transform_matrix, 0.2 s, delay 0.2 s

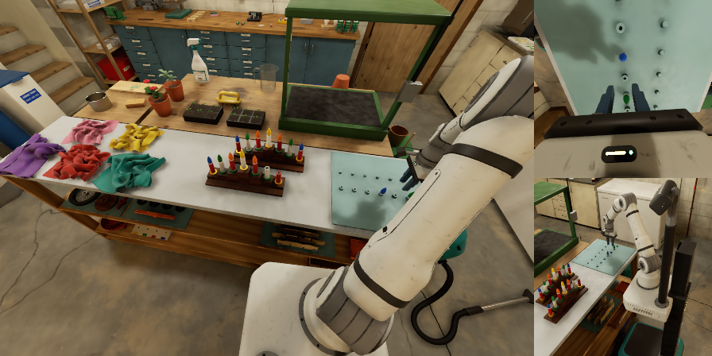R 504 -310 105, 0 1 -100, 100 -7 0, 32. Base. Camera -1 159 707, 62 7 -79, 11 -99 0
matrix: 0.072 0.997 -0.001 0.504 0.997 -0.072 0.010 -0.310 0.010 -0.002 -1.000 0.105; gripper: 0.032
base: 0.000 0.000 0.000

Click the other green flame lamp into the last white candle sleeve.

matrix: 0.073 0.997 0.002 0.503 0.997 -0.073 0.004 -0.368 0.004 0.002 -1.000 0.083
